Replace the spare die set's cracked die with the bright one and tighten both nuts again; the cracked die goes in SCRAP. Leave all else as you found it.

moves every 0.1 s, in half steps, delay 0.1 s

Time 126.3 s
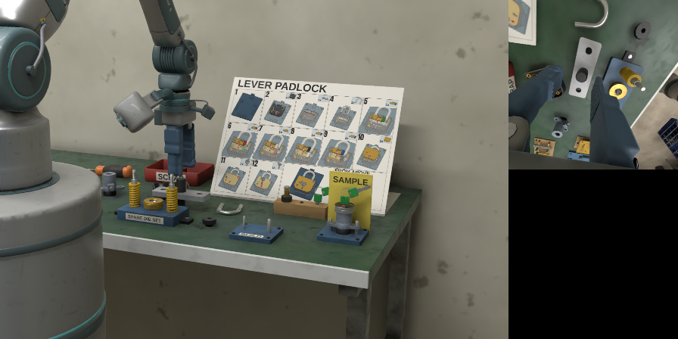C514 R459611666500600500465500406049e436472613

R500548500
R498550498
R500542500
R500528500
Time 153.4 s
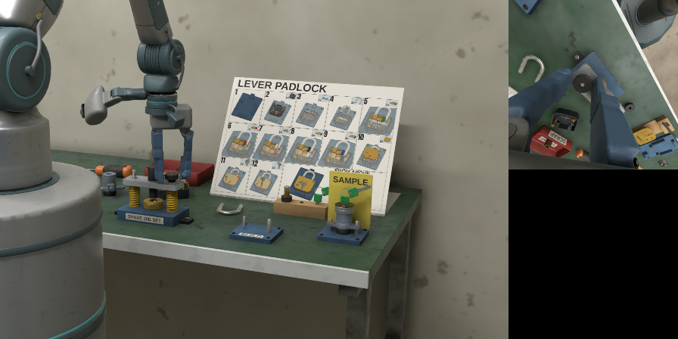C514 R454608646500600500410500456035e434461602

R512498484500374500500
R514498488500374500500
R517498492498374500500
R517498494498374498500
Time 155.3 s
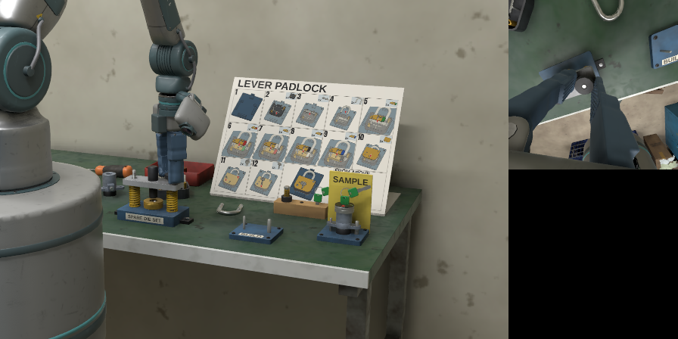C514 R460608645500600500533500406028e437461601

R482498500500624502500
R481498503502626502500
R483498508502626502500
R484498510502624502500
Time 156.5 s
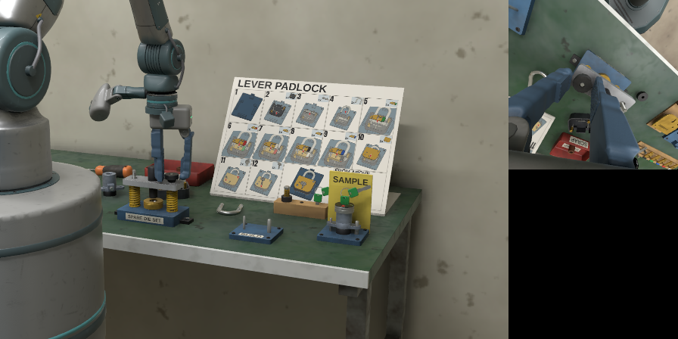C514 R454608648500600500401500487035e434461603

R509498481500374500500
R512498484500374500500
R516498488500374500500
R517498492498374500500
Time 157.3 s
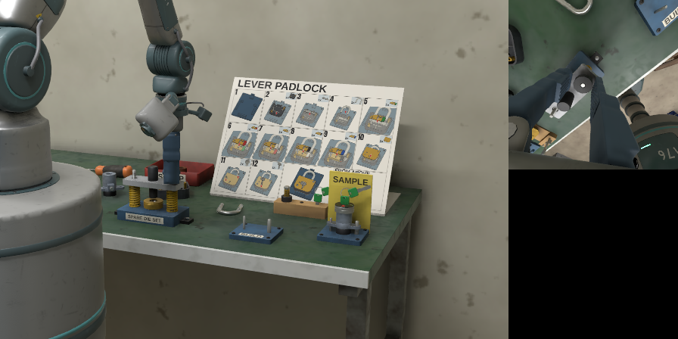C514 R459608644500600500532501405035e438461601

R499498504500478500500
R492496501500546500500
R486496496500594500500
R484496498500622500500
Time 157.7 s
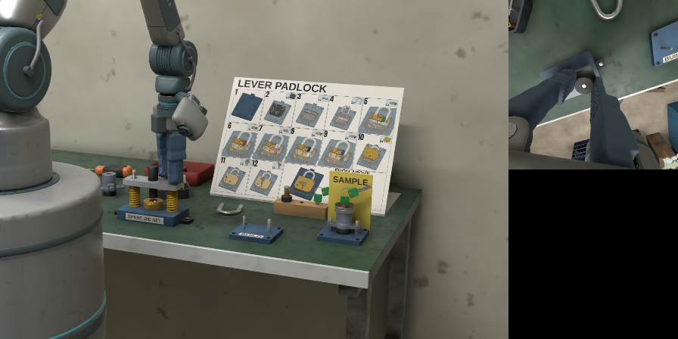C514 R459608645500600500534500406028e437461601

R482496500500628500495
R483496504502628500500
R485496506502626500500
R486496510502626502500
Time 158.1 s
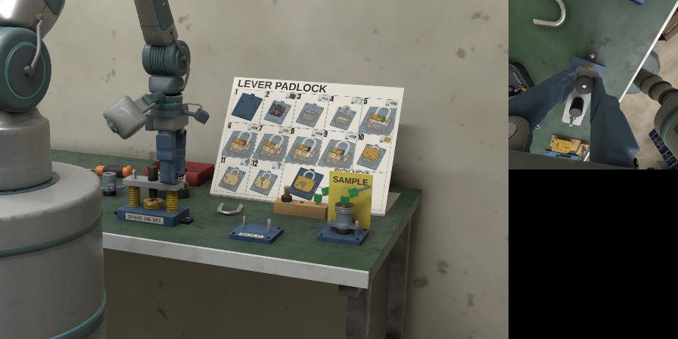C514 R456608645501600499449500414028e435461602

R488496513502626502500
R492496513504626501500
R494496513504616501510
R495496509502576500507
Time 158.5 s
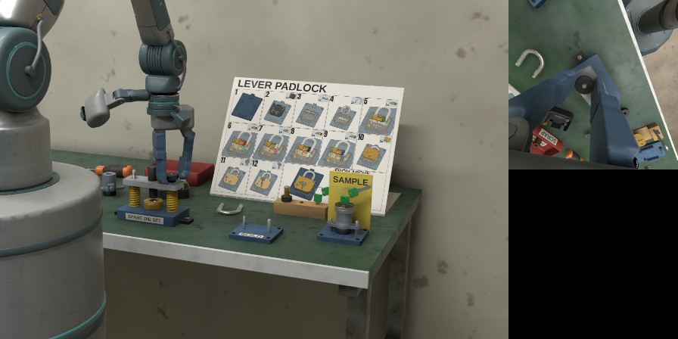C514 R455608647500600499401500486028e434462603

R494496503502522500500
R495496493502454500500
R498498484502404500500
R505498480502378500500
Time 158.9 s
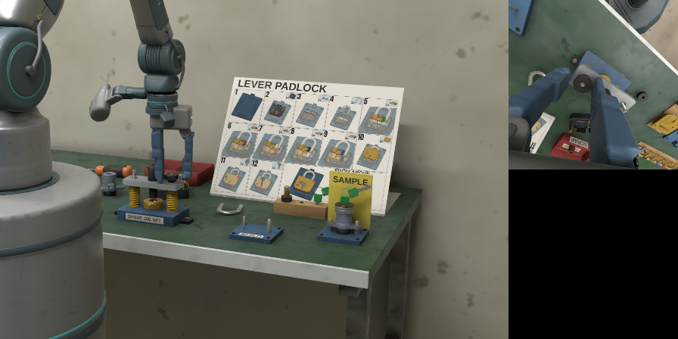C514 R454608648500600500401500487035e434461603

R509498481500374500500
R512498484500374500500
R514498488498374500500
R517498492498374500500
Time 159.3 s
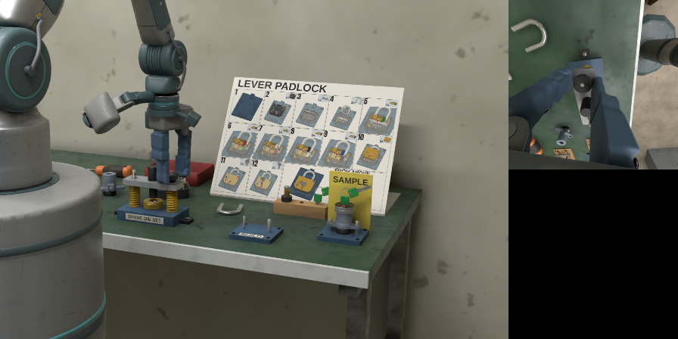C514 R456608644500600501447500415035e436461601

R517498494500374500500
R518498498500374500500
R516498502500382498489
R509498505500424498500
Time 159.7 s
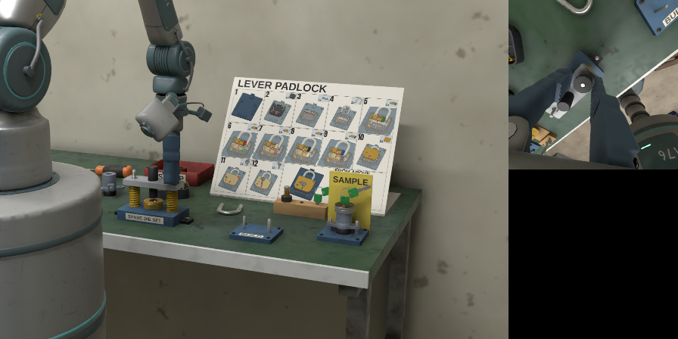C514 R459608644499600500532500405035e438461601

R501498504500470498500
hold
hold
R498498498500500500495
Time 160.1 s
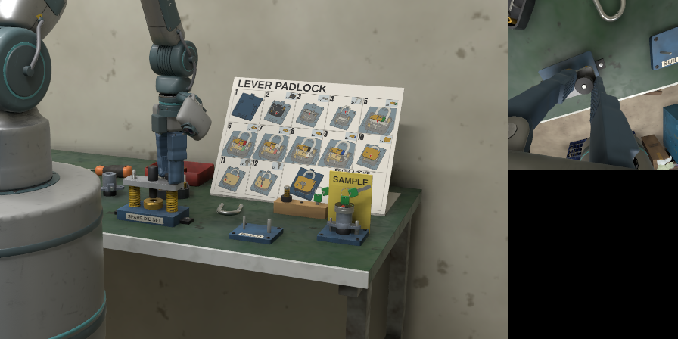C514 R460608645500600500553500415028e438462602

hold
hold
R493498495500550500500
R487498494500600500500
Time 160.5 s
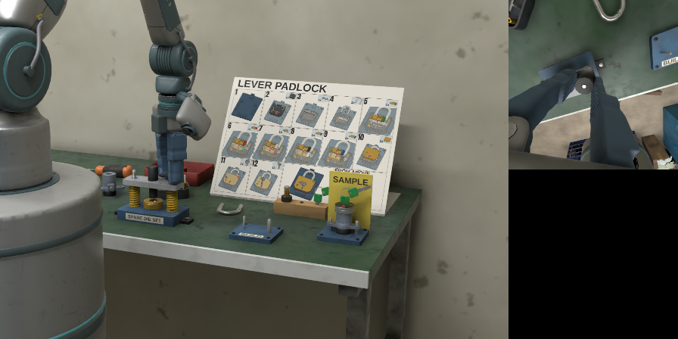C514 R459608645500600500533500406028e437461602

R482498496500624500500
R482498500502624502500
R481498503502624502500
R483498506502626502500
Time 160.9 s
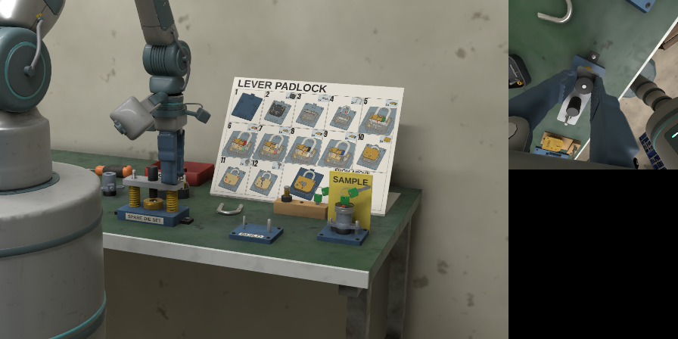C514 R457608645501600500458500409028e435461602

R486498510502626502500
R488498513502626502500
R492498515502624500500
R494498515502616500510
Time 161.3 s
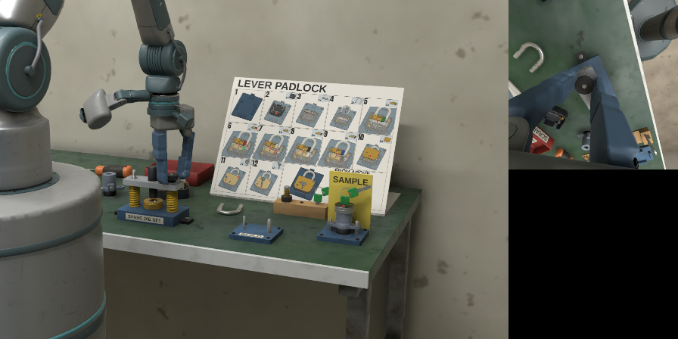C514 R455608647501600499401500486028e434462603

R494498511504576501507
R493498505504522501500
R495496493502454500500
R498496484502404500500
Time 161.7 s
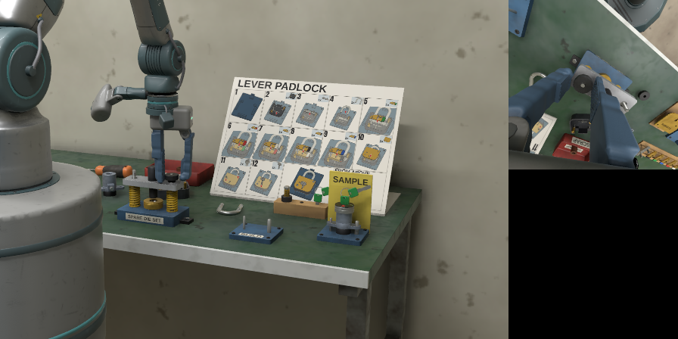C514 R454608648500600500400500496035e434462604

R505498480502380500500
R509498481500374500500
R512498484498374500500
R516498488498374500500
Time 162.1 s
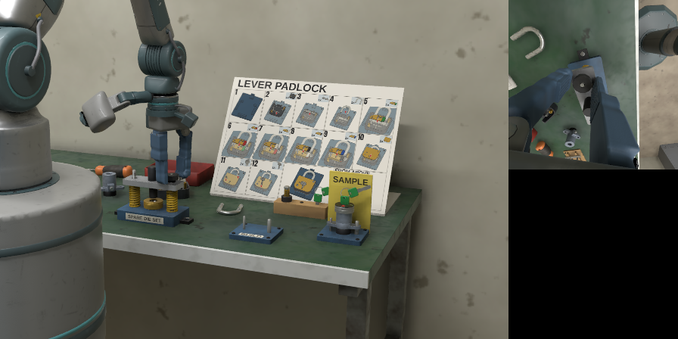C514 R456608644500600500447500415035e435461602

R517498492500374500500
R519498495500374500500
R518498498500374498500
R516498502500382498489
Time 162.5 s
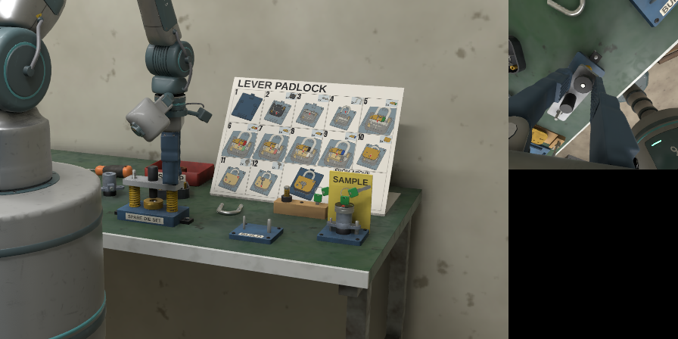C514 R459608644499600500522500402035e437461601

R507498505500424498500
R499498504500478498500
R492498497500544500500
R487498494500596500500
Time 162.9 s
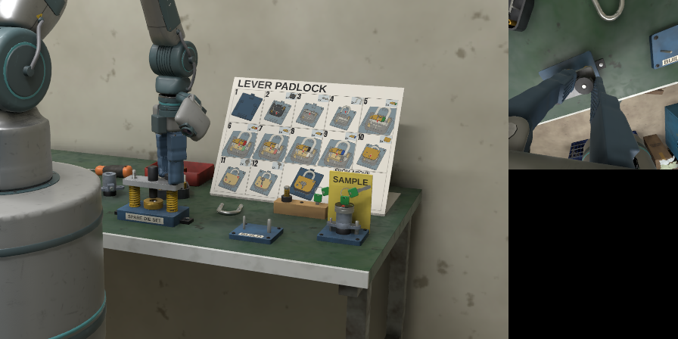C514 R460608645500600500543500410028e437461602

R482498496500622500495
R482498500500626500500
R483498504500624502500
R483498506502626502500
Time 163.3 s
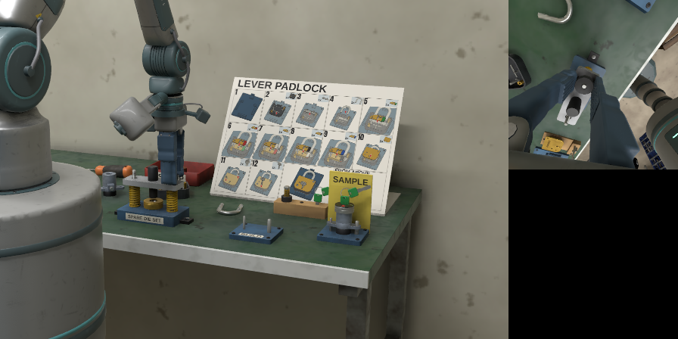C514 R456608645501600499449500414028e435461602

R484498510502626502500
R488496513502626502500
R492496515504624503500
R494496515504616501510
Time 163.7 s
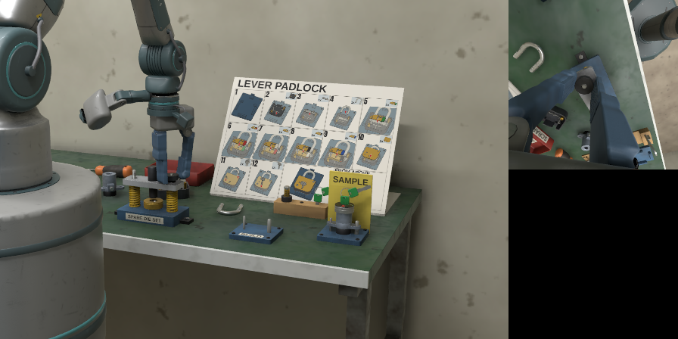C514 R455608647500600499401500485028e434462603

R495496509502576500507
R494496503502524500500
R493496495502456500500
R498498486502404500500
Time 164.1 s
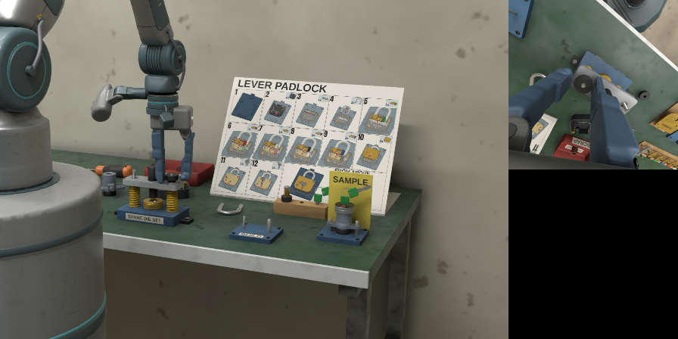C514 R454608648500600500400500497035e434462604

R505498480502378500500
R511498481500374500500
R512498484500374500500
R514498488498374500500
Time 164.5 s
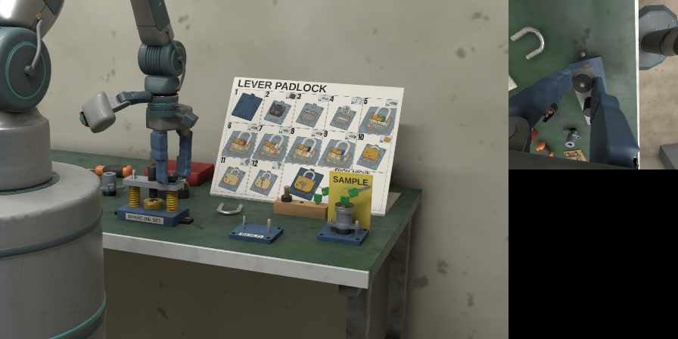C514 R455608645500600501438501422035e435461602

R517498490498374500500
R517498494500374500500
R518498498500374500500
R516498502500382498489
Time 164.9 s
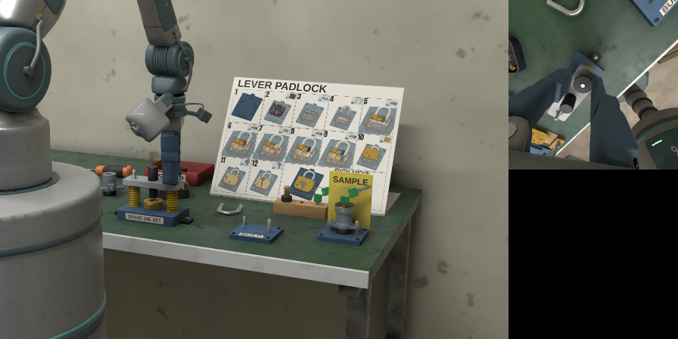C514 R459608644499600500532500405035e437461601

R509498505500422498500
R501498504
hold
hold
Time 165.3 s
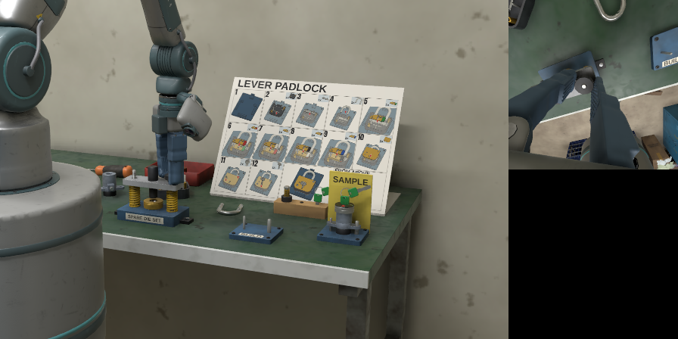C514 R460608645500600500554500416029e438462602

hold
R498496498500500500495
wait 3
R492496497500550500500
R487496494500598500500
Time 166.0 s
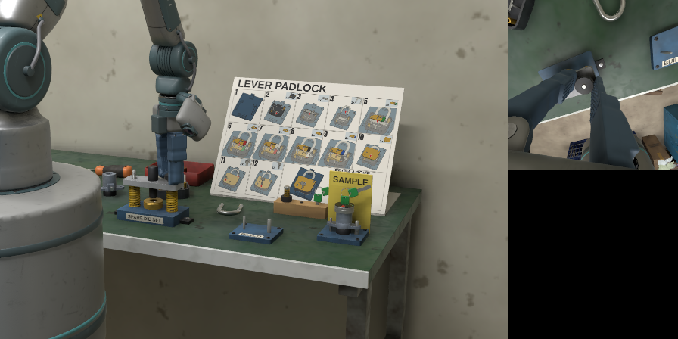C514 R460608645500600500552500414029e437462602

R482496498500624500500
R482496500502626502500
R483498504502626502500
R485496506502624500500
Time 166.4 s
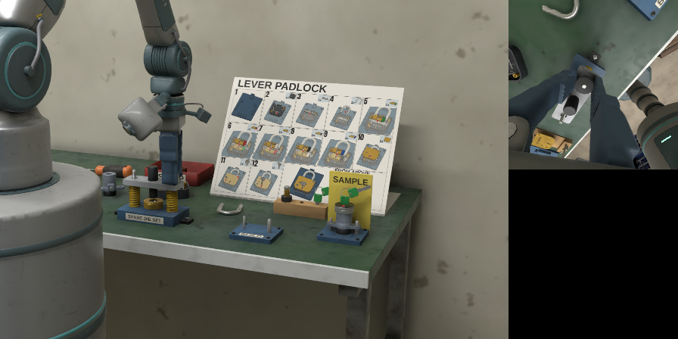C514 R457608644500600500468500405028e436461602

R486496510502624500500
R488496513502626502500
R492496515504626503500
R494496515504616501510
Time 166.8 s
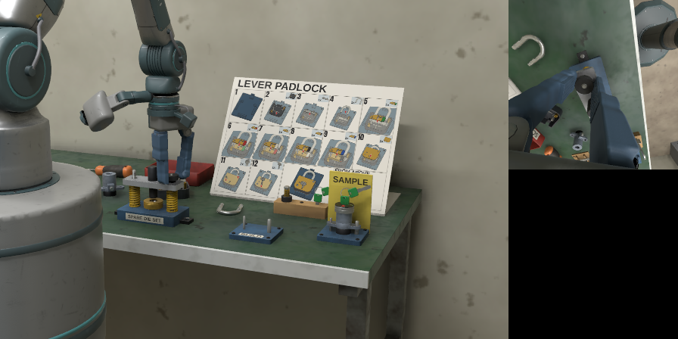C514 R455608647500600499406500465028e434462603

R495496509502576500507
R494496503502522500500
R497498492502456500500
R500498484502404500500
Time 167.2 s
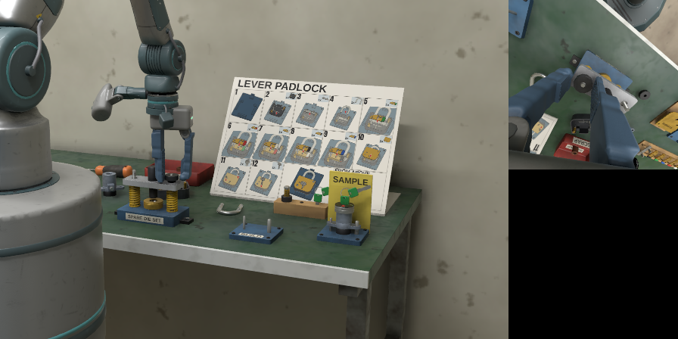C514 R454608648500600500400500497035e434462603

R505498480500378500500
R509498481500374500500
R512498484500374500500
R514498488500374500500
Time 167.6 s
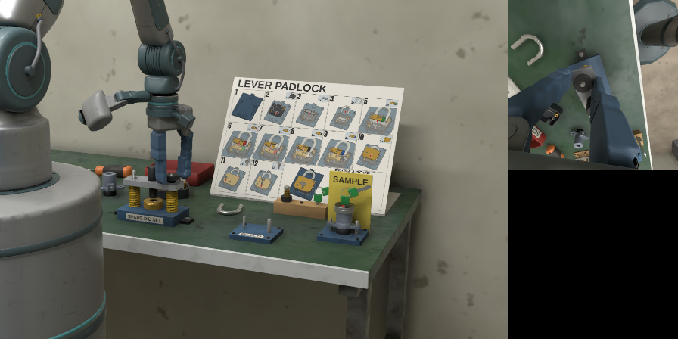C514 R455608645500600501429500429035e435461602

R517498492498374500500
R517498494498374498500
R518498498500374498500
R516498502500382500489
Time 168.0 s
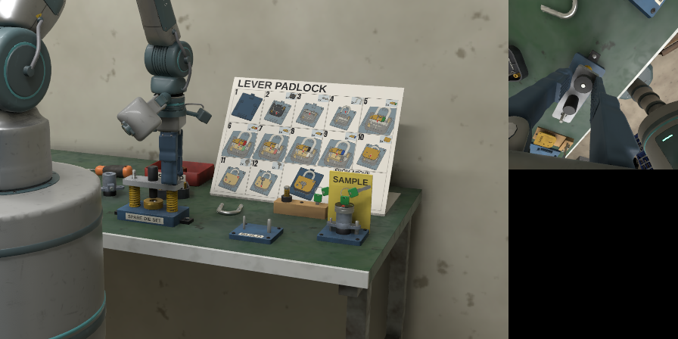C514 R458608644500600500511500401035e437461601

R510498503500424500500
R499498504500478498500
R492496499500544498500
R487496494500596498500
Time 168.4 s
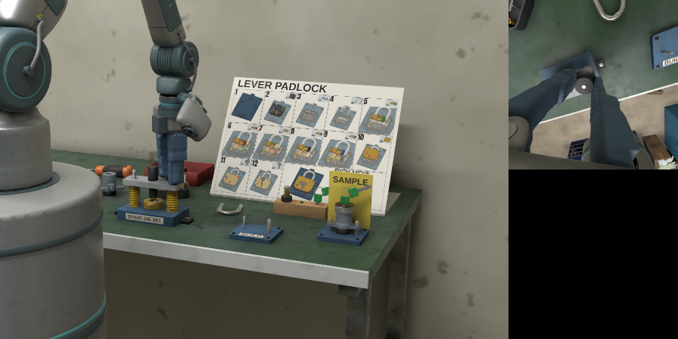C514 R460608645500600500550500413028e437462602

R482496496500622500500
R482496500500626500495
R481496503500626502500
R483496508502626502500
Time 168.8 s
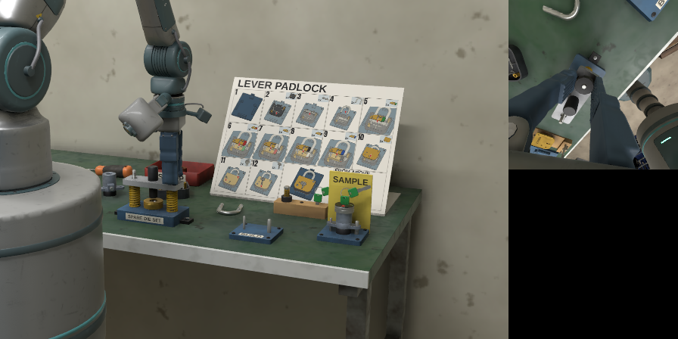C514 R457608644501600499469500405028e435461602

R484496510502626502500
R488496513504626503500
R492496515504626501500
R494496515502618500510
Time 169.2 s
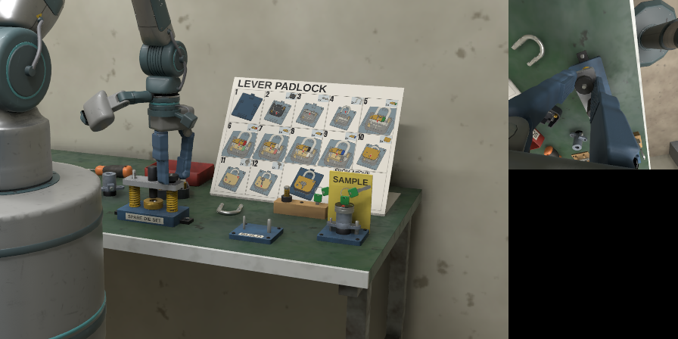C514 R455609646500600499407500464028e434462603

R494496511502576500507
R493496505502522500500
R495496495504454501500
R498496484502404500500
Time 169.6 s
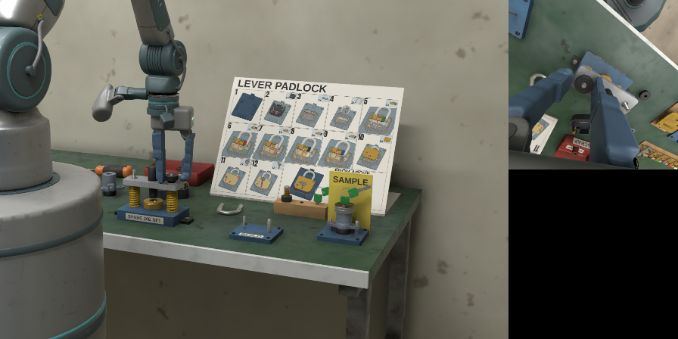C514 R454608648500600499400500505038e434462604

R505496478502378500500
R509498481500374500500
R512500484500374500500
R514498488498374500500
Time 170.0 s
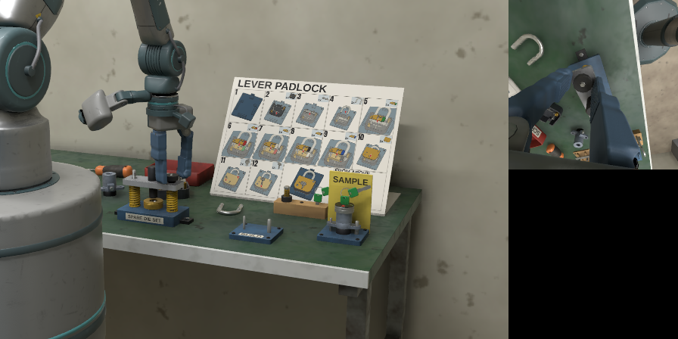C514 R455608645500600501430500429035e435461602

R517498492500374498500
R517498496500374498500
R518498498500374498500
R516496502498382498483
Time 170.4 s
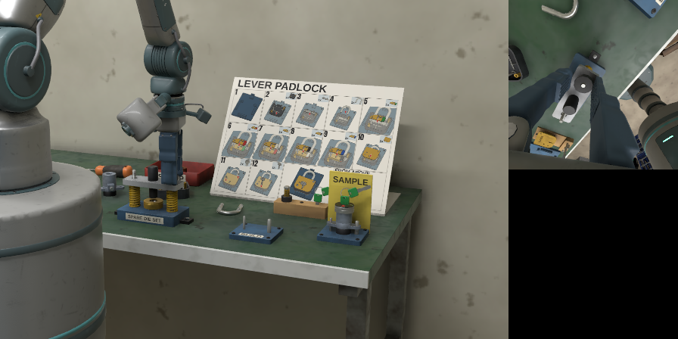C514 R459608644500600501522501402035e437461601

R510498503498424500500
R501498504500470500500
R498498502
hold
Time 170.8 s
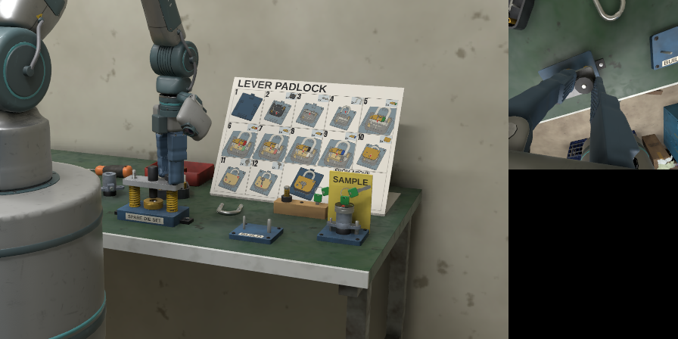C514 R460608645500600500554500416028e438462602

hold
hold
hold
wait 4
R495498495500530500500
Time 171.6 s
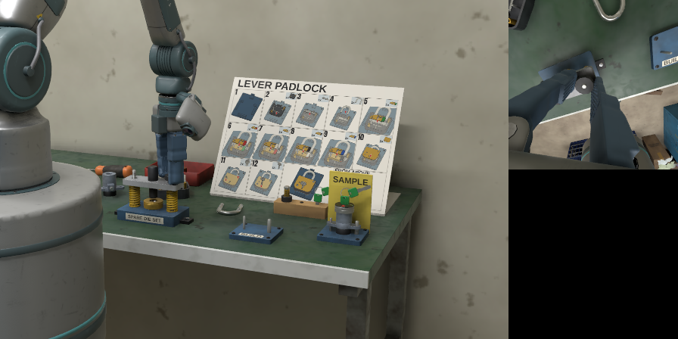C514 R460608645500600500553500415028e438462602

R491498493500558500500
R489498494500574500500
R489498494500572502500
R490498497500562502500
